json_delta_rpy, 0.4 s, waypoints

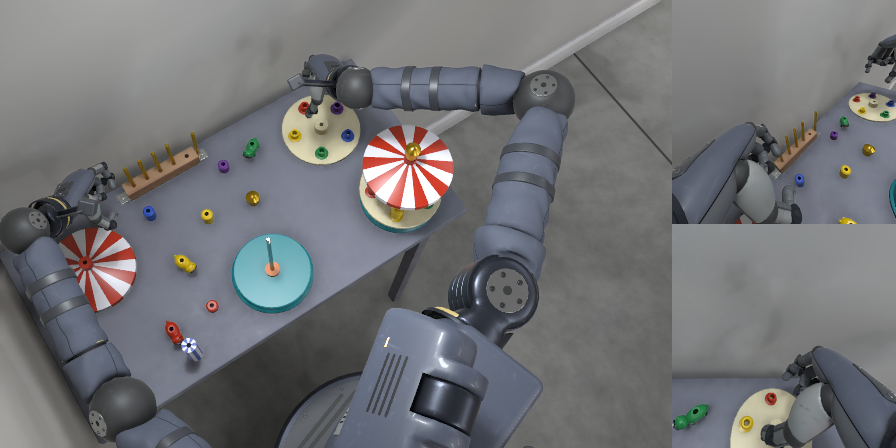R 584 -426 948, 21 22 -95, 72 -69 0, 43, tips 15 4 125, 15 81 126, 6 44 75, -10 40 66, -22 39 60. L 685 -13 989, -31 -33 -89, -73 68 0, 25, tips 16 -19 107, 17 -75 107, 6 -43 74, -10 -40 66, -21 -39 59. Base. Camera 104 154 2216, 19 -30 -94, -77 -63 4

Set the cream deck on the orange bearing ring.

{"right": {"position": {"x": -5.8, "y": -3.2, "z": -22.6}, "rotation": {"roll": 0.3, "pitch": -0.5, "yaw": -14.4}, "grip": 0.30, "thumb": {"thumb_x": 0.0, "thumb_y": 9.0, "thumb_z": -0.2}, "index": {"index_x": 0.0, "index_y": -9.5, "index_z": -0.5}, "middle": {"middle_x": 0.0, "middle_y": 0.0, "middle_z": -1.0}, "ring": {"ring_x": 0.0, "ring_y": 0.0, "ring_z": -1.0}, "little": {"little_x": 0.1, "little_y": 0.0, "little_z": -0.1}}, "left": {"position": {"x": 0.1, "y": 0.0, "z": -0.2}, "thumb": {"thumb_x": 0.0, "thumb_y": -0.7, "thumb_z": 0.0}, "index": {"index_x": 0.0, "index_y": 0.1, "index_z": -0.1}, "middle": {"middle_x": 0.0, "middle_y": -0.1, "middle_z": -0.5}, "ring": {"ring_x": 0.0, "ring_y": -0.1, "ring_z": 0.0}, "little": {"little_x": 0.2, "little_y": 0.0, "little_z": 0.0}}, "base": {"forward": 0.1, "left": 0.0, "turn_left": 0.0}}
